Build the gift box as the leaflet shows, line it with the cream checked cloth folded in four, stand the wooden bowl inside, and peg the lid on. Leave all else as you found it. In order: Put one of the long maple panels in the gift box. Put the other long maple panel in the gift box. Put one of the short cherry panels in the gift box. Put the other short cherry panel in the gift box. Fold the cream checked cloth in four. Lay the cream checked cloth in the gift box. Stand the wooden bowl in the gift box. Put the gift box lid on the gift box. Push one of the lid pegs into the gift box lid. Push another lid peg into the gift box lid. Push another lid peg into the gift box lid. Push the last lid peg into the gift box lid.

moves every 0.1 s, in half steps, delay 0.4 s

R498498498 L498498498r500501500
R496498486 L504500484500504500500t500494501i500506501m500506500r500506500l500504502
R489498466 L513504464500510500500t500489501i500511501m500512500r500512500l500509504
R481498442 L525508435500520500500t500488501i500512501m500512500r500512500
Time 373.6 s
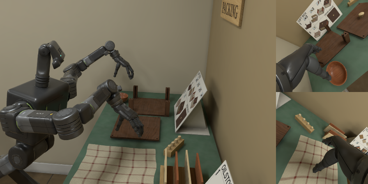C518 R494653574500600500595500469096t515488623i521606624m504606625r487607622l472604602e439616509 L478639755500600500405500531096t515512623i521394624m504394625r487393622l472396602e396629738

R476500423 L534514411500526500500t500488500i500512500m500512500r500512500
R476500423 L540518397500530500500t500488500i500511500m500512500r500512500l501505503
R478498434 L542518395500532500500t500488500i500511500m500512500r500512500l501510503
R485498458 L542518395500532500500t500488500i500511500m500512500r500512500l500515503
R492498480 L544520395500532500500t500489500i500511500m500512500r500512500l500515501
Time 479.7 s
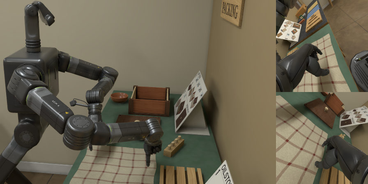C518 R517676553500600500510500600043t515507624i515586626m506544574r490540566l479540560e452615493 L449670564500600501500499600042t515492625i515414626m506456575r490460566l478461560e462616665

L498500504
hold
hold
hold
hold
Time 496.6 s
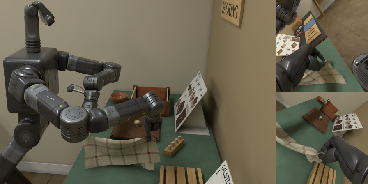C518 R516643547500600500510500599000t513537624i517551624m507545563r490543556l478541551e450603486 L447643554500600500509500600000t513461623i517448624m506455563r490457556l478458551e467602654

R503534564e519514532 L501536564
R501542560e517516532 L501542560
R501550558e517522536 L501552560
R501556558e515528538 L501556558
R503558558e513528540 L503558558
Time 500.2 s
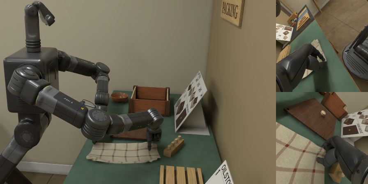C518 R520682594500600499510501600024t515520624i515574626m507543570r490540565l478540557e463621521 L451682600500600500509500600000t513461623i517448624m506455563r490457556l478458551e446617699

R496486496t500494500i500505500l500499501
R494462494t500489500i500510500l500499501 L498496500
R492432492t500487500i500512500
R492406490502498500500e509456470 L498494498
R492394492e511448472 L500494498
R494390494500500500500 L500492498
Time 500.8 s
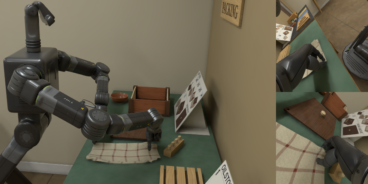C518 R520681594500600499510501600027t515518624i515576625m506543574r490540566l479540559e463621521 L451682600500600500509500600000t513461623i517448624m506455563r490457556l478458551e446617699

R496388498 L500494498
R498388500 L500494498
R498390500 L500494498
R498388500e510442500 L500492498
R498390498
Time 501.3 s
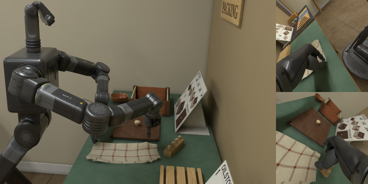C518 R519657592500600500509500600046t515505624i515588625m506543574r490540566l478539560e465608513 L451681600500600500509500600000t513461623i517448624m506455563r490457556l478458551e446617699

R498390498 L498494498
R496400500 L498494498
R498414500 L500494498
R498440500
R498470500
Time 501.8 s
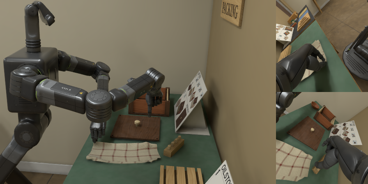C518 R519632592500600500509500600046t515505624i515588625m506543574r490540566l478539560e467597513 L451680600500600500509500600000t513461623i517448624m506455563r490457556l478458551e446616699

hold
hold
hold
hold
hold
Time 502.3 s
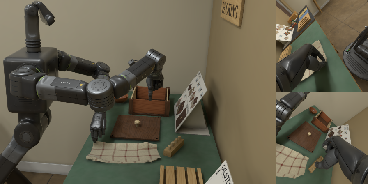C518 R519614592500600500509500600046t515505624i515588625m506543574r490540566l478539560e469589515 L452679599500600500509500600000t513461623i517448624m506455563r490457556l478458551e446616699

R498500498
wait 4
L500498498 B499500500
L504498498 B498500500
L506496498 B497501500
L508498498 B495501500
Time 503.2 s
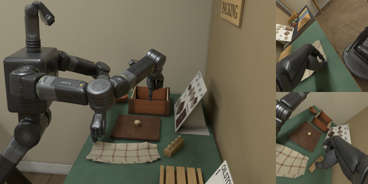C518 R519614592500600500509500600046t515505624i515588625m506543574r490540566l478539560e468589515 L452679599500600500509500600000t513461623i517448624m506455563r490457556l478458551e446616699

L510498498 B494501500
L510498498 B493501500
L514498498 B493502500
R498498498 L518498498 B492502500
L520498498 B491502500
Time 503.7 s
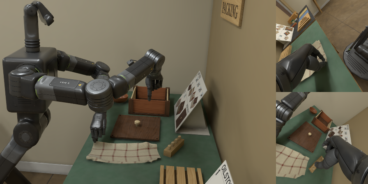C518 R517614592500600500509500600046t515505624i515588625m506543574r490540566l478539560e466589515 L452679599500600500509500600000t513461623i517448624m506455563r490457556l478458551e445616698

L520498496 B489502500
L522498495502500498500 B488502500
L522498495e512490490 B488502500
L526498495 B487503500
L530498493 B486503500
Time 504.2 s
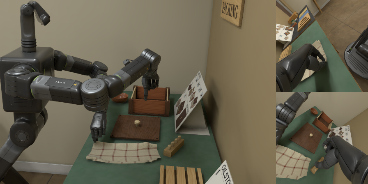C518 R513614593500600500509500600046t515505624i515588625m506543574r490540566l478539560e463589516 L452679599500600500509500600000t513461623i517448624m506455563r490457556l478458551e443615698

L530498495 B486503500
L530498495 B485503500
L532498495 B485503500
L532498493 B484503500
L534498493 B484503500
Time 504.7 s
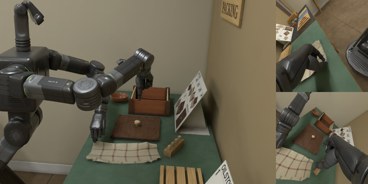C518 R506614594500600500509500600046t515505624i515588625m506543574r490540566l478539560e456589517 L452679599500600501509499600000t513461623i517448624m506455563r490457556l478458551e438614696

L534498495 B484503500
L534498495 B484504500
L534498493 B483504500
L536498493 B483503500
L534498493 B483503500
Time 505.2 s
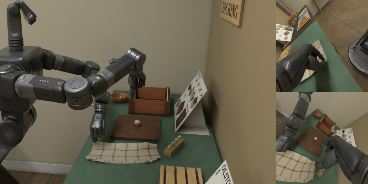C518 R496614596500600500509500600046t515505624i515588625m506543574r490540566l478539560e446589519 L452679599500600501509499600000t513461623i517448624m506455563r490457556l478458551e431614693

L534498493 B483503500
L534498495e512496482 B483504500
L534498495 B484504500
L534498495 B484503500
L532498495 B484503500
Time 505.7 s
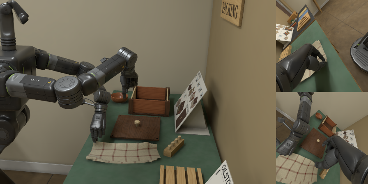C518 R488614597500600500509500600046t515505624i515588625m506543574r490540566l478539560e439589520 L452679599500600501509499600000t513461623i517448624m506455563r490457556l478458551e425614691

L530498493 B485503500
L530498493 B485503500
L530498495 B486503500
L528498495 B487503500
L528498495 B487503499
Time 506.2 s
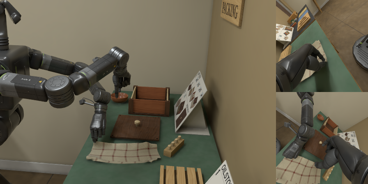C518 R479614599500600500509500600046t515505624i515588625m506543574r490540566l478539560e430589521 L452679599500600501509499600000t513461623i517448624m506455563r490457556l478458551e419614688

L524498495 B488502500
L522498495 B488502500
L520498498 B490502500
L518498498 B491502500
L518498498 B491502500
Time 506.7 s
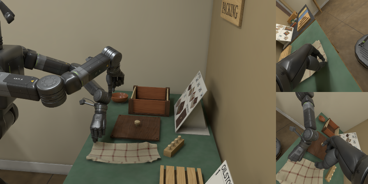C518 R471614600500600500509500600046t515505624i515588625m506543574r490540566l478539560e421589523 L452679599500600501509499600000t513461623i517448624m506455563r490457556l478458551e412615683

L516498498 B492502500
L512496498 B494501500
L510496500 B495501500
L510498500 B495501500
L506498498
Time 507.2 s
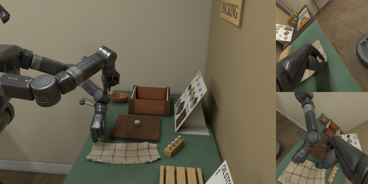C518 R466614601500600500509500600046t515505624i515588625m506543574r490540566l478539560e416589523 L452679599500600501509499600000t513461623i517448624m506455563r490457556l478458551e409615680

B498500500
L500498500
L500498500
hold
hold
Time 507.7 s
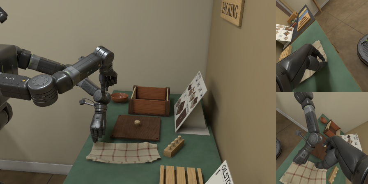C518 R464614601500600500509500600046t515505624i515588625m506543574r490540566l478539560e414589524 L452679599500600501509499600000t513461623i517448624m506455563r490457556l478458551e406616678

hold
R494512490502514502500t500505500i500496500 L502496500500488502500
R492526480504530504500t500506500i500495500 L506496498498478504500
R489536472506538506500i500495500 L510494496498470506500
R489536472508538504500t500505500i500496500m500500499 L508494496498470508500
R489538472506540504500t500501500i500499500m501500500 L510494498500470506500
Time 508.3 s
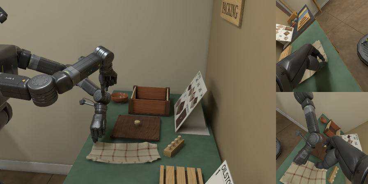C518 R464614601500600500510500600046t515505624i515588625m506543574r490540566l478539560e413589524 L452679598500600501509499600000t513461623i517448624m506455563r490457556l478458551e406615678

R489536474506540506500t500504500i500495500m500500499 L510496498500470506500
R489534476506538506500t500499500i500501500m500500501 L510496498498470506500
R489536474506538506500i500501500 L510496498498468506500
R489536474506540504500e473512461 L510494498498470506500e504488502
R489536474506540504500e475512465 L508494498498470506500
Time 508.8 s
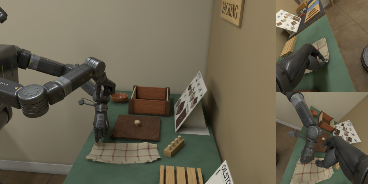C518 R461625594496600506545496589035t515512624i515581625m506543574r490540566l478539560e407596510 L455678597494600500481499598000t513461623i517448624m506455563r490457556l478458551e406615679

R489536474506538506500m500500499e475512467 L510494498498470506500
R489538474506538506500 L510496498500470506500
R489534474506538506500 L510494498500470506500
R487536474506540506500 L508494498498470506500
R489536474506540504500 L508494498498470506500
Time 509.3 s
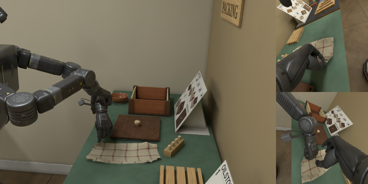C518 R459634587495599513572494569036t515511624i515582625m506543575r490540566l478539560e400600500 L457677596489599496456499590000t512461623i517448624m506455563r490457556l478458551e407612680

R489538474506540504500 L510494498498470506500
R489536474506540506500 L510494498498470506500
R489536476506538506500 L508496500498470508500
R489534476506538506500 L508496500500470508500
R487536476506540506500 L510494498500470506500e506486490
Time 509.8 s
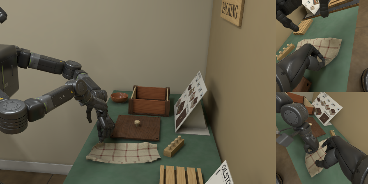C518 R457644581497598521591494540036t515511624i515582625m506543574r490540566l478539560e394604494 L460676595485598492434496575000t512461623i517448624m506455563r490457556l478458551e408610680

R487536476506540506500 L510494498500470506500
R487538474504540504500 L508494498498468506500
R489536474504538504500e488516494 L508496498498468506500
R489536476506538506500 L508494500498470506500
R489536476506538506500 L508494500498470506500
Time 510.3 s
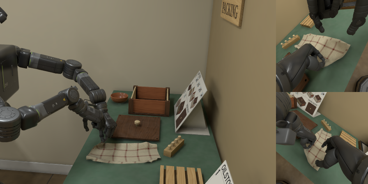C518 R455653575500596526599498510036t515511624i515582625m506543574r490540566l478539560e390609491 L463676594482598487419493558000t512461623i517449624m506455563r490457556l478458551e408609678

R489536476506540506500 L510494500498470506500
R487536478504540506500 L510494498500470506500
R488536484504538506500 L508496498500472506500
R488540502496532504500 L506496500500476506500
R487546522488524502500 L504496500498480504500
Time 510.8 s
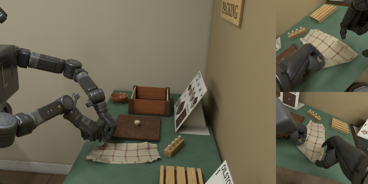C518 R452663568506595531596503473036t515511624i515582625m506543574r490540566l478539560e386615490 L465675593481596480406488532000t512460623i517449624m506455563r490457556l478458551e409608676

R487548544482512502500
R489546552482504500500e536530565
R491544538486500500500 L498498502
R494540516494500500500
R496528502
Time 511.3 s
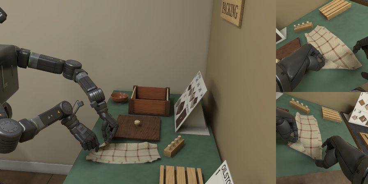C518 R450673568510596526587505451036t515511624i515582625m506543574r490540566l478539560e387622495 L467674592481595476402484514000t511460623i517449624m506455563r490457556l478458551e410608673

hold
hold
hold
hold
hold
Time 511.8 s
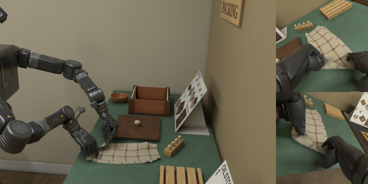C518 R449683574509598519587502450036t515511624i515582625m506543574r490540566l478539560e391628505 L467674592481595476402484514000t511460623i517449624m506455563r490457556l478458551e410608673

R500496502
L496496504
hold
R498496502
L498498500
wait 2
R498500502
hold
R498502502
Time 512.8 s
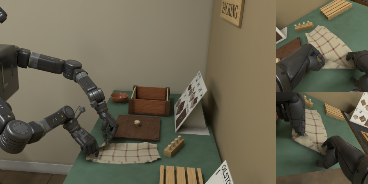C518 R449683574509598519587502450036t515511624i515582625m506543574r490540566l478539560e391628505 L467674593481595476402484514000t511460623i517449624m506455563r490457556l478458551e410608673

R498502502
R498502502
R498502502
hold
hold
L510490488e506490482
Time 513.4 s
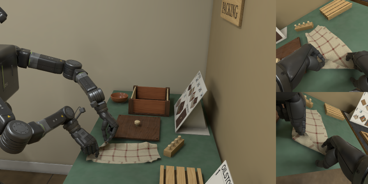C518 R449683574509598519587502450036t515511624i515582625m506543574r490540566l478539560e391628505 L467674593481595476402484514000t511460623i517449624m506455563r490457556l478458551e410608673

L521480475
L529472465
L531470463500498502500
Ri500501500 L531472463
Rt500503500i500497500 L527474469
R500500500t500505500i500495500 L516484482
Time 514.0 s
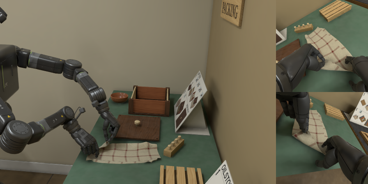C518 R449683574510598519587501450036t515511624i515582625m506543574r490540566l478539560e391628505 L471672588481595476402484514000t511460623i517449624m506455563r490457556l478458551e411606667

R502500500
R504500498t500504500i500495500 L498496500
R504500500t500504500i500495500 L498496502
R504500498i501495500
R502500498t500503500i500495500
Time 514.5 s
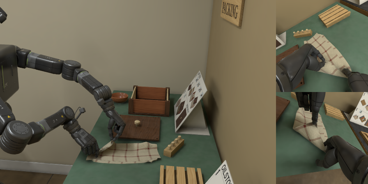C518 R449683574510598519587501450032t515515624i515580625m506543574r490540566l478539560e391628505 L476667582480595476402482513000t511460623i517449624m506455563r490457556l478458551e412604658

R502498498t500503500i500495500
R504498500t500503500i500495500
R504498500t500504500i500495500
R504498500i500495500
R504498498t500504500i500495500
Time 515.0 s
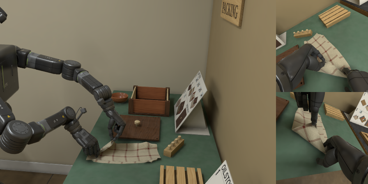C518 R451683573509598519587501450024t515520624i515574625m506543574r490540566l478539560e392628505 L476667582480595476402483513000t511460623i517449624m506455563r490457556l478458551e412604658

R504498498t500504500i500495500
R504498498i500495500
R504498498t499504500i500495500
R504496498t499504500i500494500
R504496498t500504500i501494500
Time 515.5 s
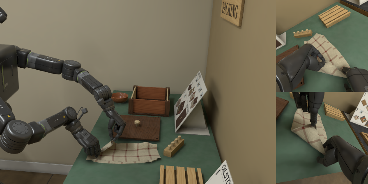C518 R452683573509598519587502450015t515525624i515567626m506543574r490540566l478539560e392628505 L476667582480595476402483513000t511460623i517449624m506455563r490457556l478458551e412604658

Rt500504500i501494500
Rt500504500i501494500
Rt500504500i500494500
Rt500504500i500494500
Rt500504500i501494499
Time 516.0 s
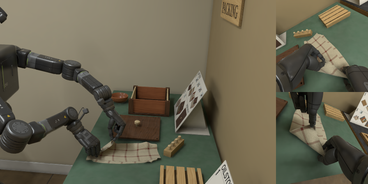C518 R454683572509598519587502450005t515531624i516559626m506543574r490540566l478539560e392627505 L476667582480595476402483513000t511460623i517449624m506455563r490457556l478458551e412604658

Rt500504500i501494498
Rt500505500i501495498
Rt500505500
Rt500507499i500497499
Rt500508499
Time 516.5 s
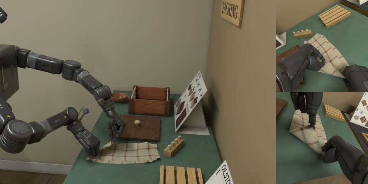C518 R454683572509598519587502450000t515536625i517551625m506543574r490540566l478539560e392627505 L476667582480595476402483513000t511460623i517449624m506455563r490457556l478458551e412604658

Rt500506498i500497499
Rt501512496i501490497m500500498r500500498l500501498
Rt502518493i503484494m500500497r500500497l501500497
R500486498500490498500t502519493i503483493m500500497r500500497l501501497 L492490504502506496500
R506472490500476494500t502520493i503483493m500500497r500500497l501501497 L484478508506512490500
R510460484502464490500m500500497r500500497 L478468513508516486500
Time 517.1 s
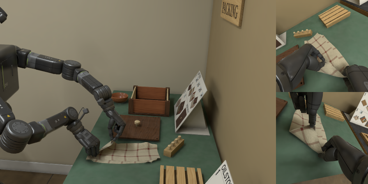C518 R454683572509598519587502450000t515539625i516553626m506543574r490540566l478539560e392627505 L476667582480595476402483513000t511460623i517449624m506455563r490457556l478458551e412604658

R510456482502462490500m500500497r500500497l500500498 L474466513508518484500
R512454480502460490500m500500497r500500497l500500498e481456450 L474466513508520484500e501474538
R512456482502460490500m500500497l500500498e481456454 L474468513508518486500e501472534
R512456482502460490500m500500497r500501497l500501498e479458458 L476468515506518486500
R512456482502460490500m500500497l500501498e479460462 L476468513506518486500
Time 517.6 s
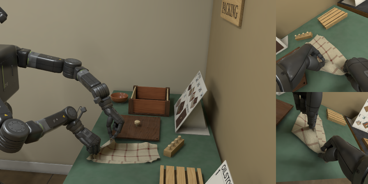C518 R455678569510597521594498466000t515539625i518552626m506543569r490540561l479540555e389622497 L474663583485597481403489521000t511460623i517449624m506455563r490457556l478458551e412601664

R512454482502460488500m500501498e479458464 L474466513508520484500
R512456482502460490500r500501499l500501499 L474468513508520484500
R510458482502462490500m500502499 L476468515508518486500
R510460482502462490500r499501499 L476468513506518486500
R508470488500472492500r499501499 L482476510506512490500
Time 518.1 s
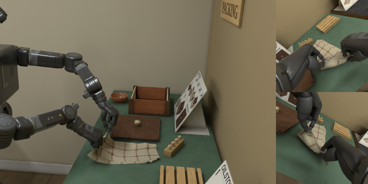C518 R458667565510596526599490500000t515539625i518552626m506543564r490541557l478541552e383611487 L468655586496599488407501536000t511460623i517449624m506455563r490457556l478458551e412595673

R504482494r500502499 L490488506502506496500
hold
Rr500501500
hold
L498496502
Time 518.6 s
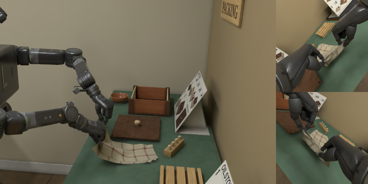C518 R461658561509595529594482528000t515540625i518552626m506546563r490542556l478542551e381604482 L464649589506600494413509549000t512460623i517449624m506455563r490457556l478458551e411591678

hold
R498490500 L498490502500500498500
R502470500502502496500 L502476502498500494500
R506444500506502490500 L506456504496500490500
R508420500506504484500 L508436504492500486500
R510406500508504482500 L510422504490500482500e496472516
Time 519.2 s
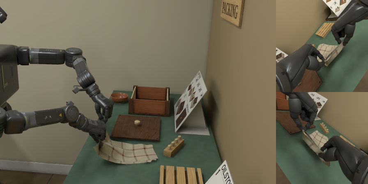C518 R461658560509595529594482528000t515540625i518552626m506546563r490543556l478542551e381604482 L464649589506600493413508549000t512460623i517449624m506455563r490457556l478458551e411591678

R512398500508506480500 L512416504490498480500e494468518
R512398500508506480500 L512418502490498480500e494474516
R514396498508506480500 L512418502490500482500e494476514
R514398500508504482500 L512418502490500482500e494478514
R514398500508504480500 L512418502490500480500e494476512
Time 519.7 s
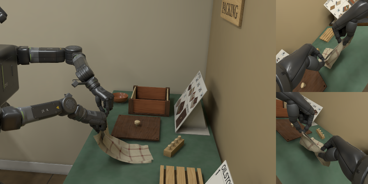C518 R463644560519593532593472525000t515540625i518552626m506546563r490543556l478542551e378601480 L466637589515598488414519548000t512460623i517449624m506455563r490457556l478458551e411587681

R510400502508506480500 L512422504490498480500
R510396504508506480500 L510418510490498480500
R506400514508506482500e512480506 L506422518490500482500
R499410536506504484500 L497426538492500486500
R489422560504502490500 L489432560494500490500
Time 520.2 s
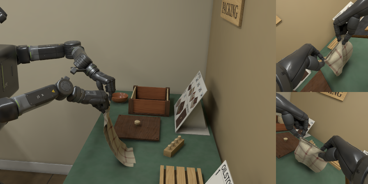C518 R468616559537585537587454518000t514540625i518552626m506546563r490543556l478542551e377595478 L471615589532592479419538544000t512459623i517449624m506455563r490457556l478458551e409580686

R478440581 L480446580e464476567
R472454591 L474456591e454478577
R470462593 L470464595e448480577
R470464593 L468466593
R470464593 L468464595
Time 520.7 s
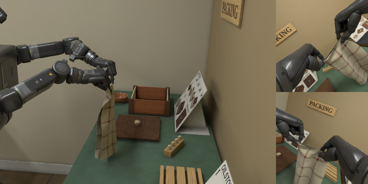C518 R469594567549578539581443513000t514540625i518552626m506546563r490543556l478542551e385591483 L472597597543586473424551541000t512459623i517449624m506455563r490457556l478458551e404575697

R468466595 L470464595
R468464593e554470575 L470464595
R470462593e550464581 L470464593
R470462593e546466585 L468464593
R470464591e540466587 L470464591
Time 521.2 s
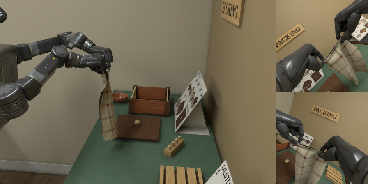C518 R463585591549578539581443513000t514540625i518552626m506546563r490543556l478542551e400587498 L465588620543586473424551541000t512459623i517449624m506455563r490457556l478458551e390572716

R470464591500500498500 L470466591
R472464585 L472464585
R474472573 L474472573
R479478552 L481478552
R489486524 L489486526
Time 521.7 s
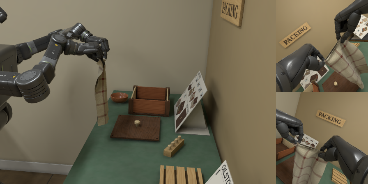C518 R456577615549578539581443513000t514540625i518552626m506546563r490543556l478542551e411578519 L458580644543586473424551541000t512459623i517449624m506455563r490457556l478458551e372572729

hold
hold
hold
hold
hold
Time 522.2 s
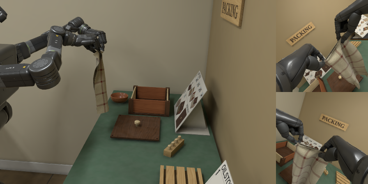C518 R452572629549578539581442513000t514540625i518552626m506546563r490543556l478542551e414575531 L454574659543586472424551541000t512459623i517449624m506455563r490457556l478458551e364574734

hold
R496498496
hold
hold
hold
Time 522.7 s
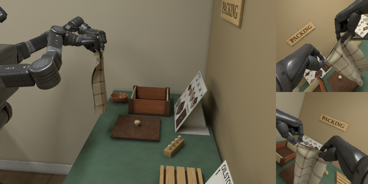C518 R452572629549578539581442513000t514540625i518552626m506546563r490543556l478542551e414575531 L454574658543586473424551541000t512459623i517449624m506455563r490457556l478458551e364574734

L498498498
hold
B501501500
B505505502
B513511504
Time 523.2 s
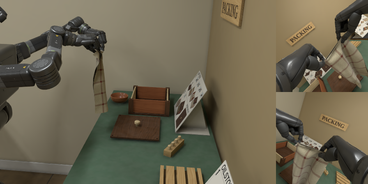C518 R452572629550578539581442513000t514540625i518552626m506546563r490543556l478542551e414575531 L454574658543586473424551541000t512459623i517449624m506455563r490457556l478458551e364574734

B522518506
L508504508500500500500 B530524508
B537531510
B542535512
B545539513
